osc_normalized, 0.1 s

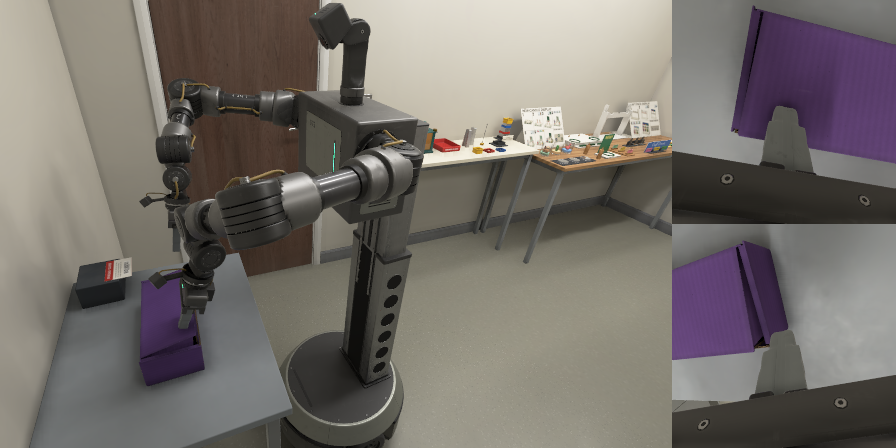R 541 -125 971, 19 24 -95, -6 -96 -26, 0. L 563 167 945, 34 -2 -94, -7 -100 0, 0. Base. Camera 560 874 1608, -42 -75 -51, -89 46 6

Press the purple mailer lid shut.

[0.000, 0.000, 0.000, 0.000, 0.000, 0.000, 1.00, -0.005, -0.001, -0.027, 0.000, 0.000, 0.000, 1.00, 0.000, 0.000, 0.000]
